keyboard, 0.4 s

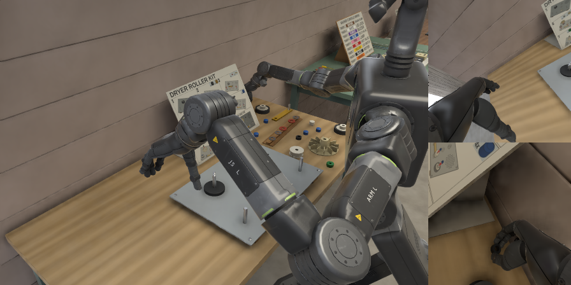R 137 758 1557, 0 100 0, -100 0 6, 18, tips 15 28 125, 24 62 126, 7 60 126, -10 41 66, -21 39 59. L -88 469 620, 0 100 0, 84 0 -55, 96, tips 15 12 123, 21 -106 124, 4 -106 125, -13 -107 122, -28 -104 102. Base. Camera 774, 0 52 85, 100 1 0

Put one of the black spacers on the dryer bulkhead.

R> d1 r8 s1 x17 thumb 1 17 -6 index -1 -6 -3 middle -1 -5 -4 ring 0 0 -4 little 1 0 -3
